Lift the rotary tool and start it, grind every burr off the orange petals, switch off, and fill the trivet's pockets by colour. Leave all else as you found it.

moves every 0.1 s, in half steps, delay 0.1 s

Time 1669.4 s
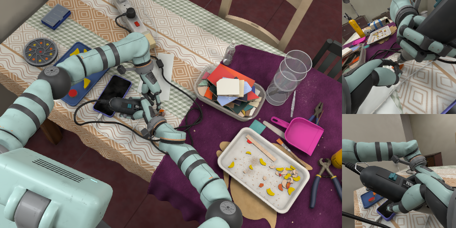C564 R487771382411541521514481597014t512514606i521547604m505533591e553735289 L504786396474592472414490550000t527435579i524407601m504466553e440730379

hold
hold
hold
Li494511504
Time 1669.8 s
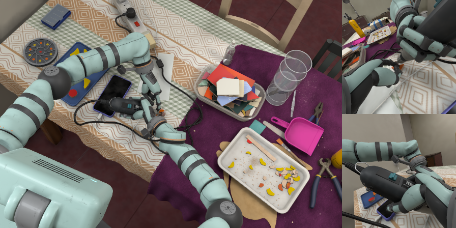C564 R487771382411541521514480597014t512514606i521547604m505533591e553735289 L504786396474592472414490550000t527435579i524408601m504466553e440730379

hold
hold
hold
hold
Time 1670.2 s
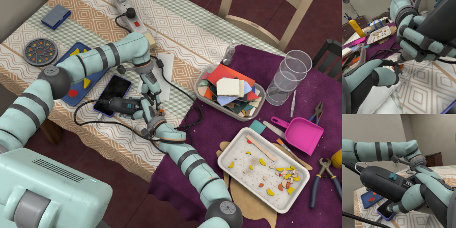C564 R487771382411541521513480597014t512514606i521547604m505533591e553735289 L503786396474592472414490550000t527435579i524408602m504466553e440730379

hold
hold
hold
hold
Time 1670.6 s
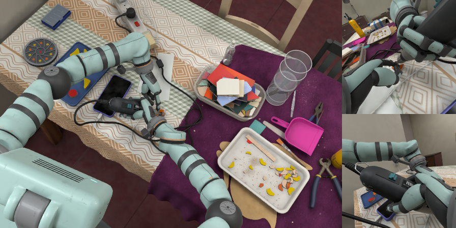C564 R487771382411541521513480597014t512514606i521547604m505533591e553735289 L503786396474592472414491550000t527435579i524408602m504466553e440730379

R502498499
hold
hold
Li494512503
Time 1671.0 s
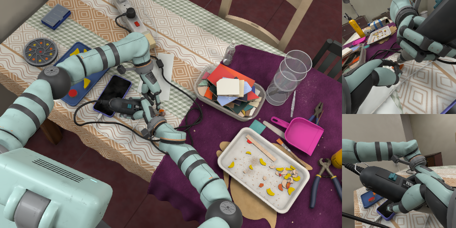C564 R487771382411541521513480597014t512514606i521547604m505533591e553735289 L503786396474592472414491550000t527435579i524408602m504466553e440730379

R501496502
hold
hold
hold
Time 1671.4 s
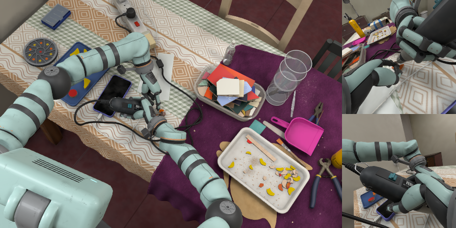C564 R487771383411541521513480597014t512514606i521547604m505533591e553735289 L504786396474592472414491550000t527435579i524408602m504466553e440730379

hold
Li494511502
hold
hold
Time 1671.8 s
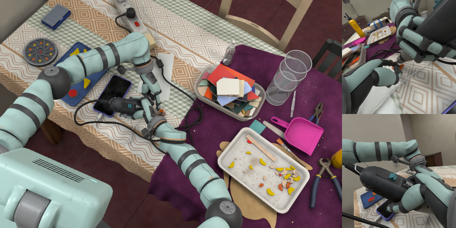C564 R487771383411541521513480597014t512514606i521547604m505533591e553735289 L504786396474592472414491550000t527435579i524408602m504466553e440730379

hold
hold
R502498499 Li494510503
hold
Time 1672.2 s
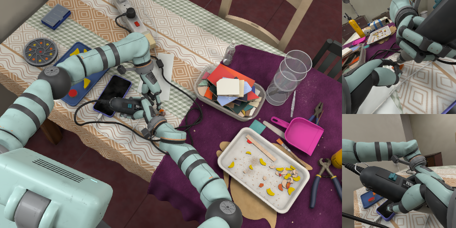C564 R487771383411541521513480597014t512514606i521547604m505533591e553735289 L504786396474592472414490550000t527435579i524408601m504466553e440730379

hold
Li494511504
hold
Li494513504
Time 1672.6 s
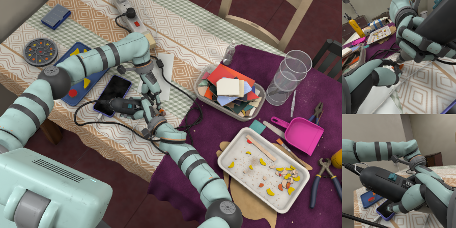C564 R487771383411541521513480597014t512514606i521547604m505533591e553735289 L503786396473592472414490550000t527435579i524408601m504466553e440730379

Li494512504
hold
R502496499500498500500
R500496497 Li494510503
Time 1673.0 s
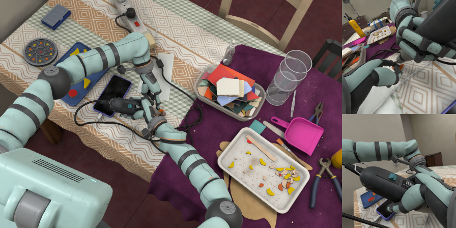C564 R487771383411541521513480597014t512514606i521547604m505533591e553735289 L504786396474592472414491550000t527435579i524408602m504466553e440730379

R500494497500496500500 Li494512503
hold
R502494499
Li494510502
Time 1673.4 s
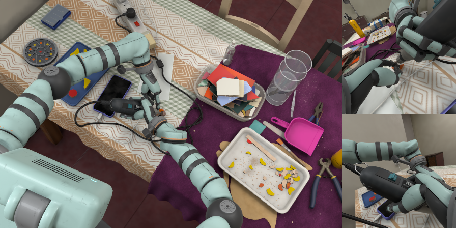C564 R487771382411541519512480597014t512514606i521547604m505533591e553734290 L504786396474592472414491550000t527435579i524408602m504466553e440730379

hold
hold
Li494511503
hold
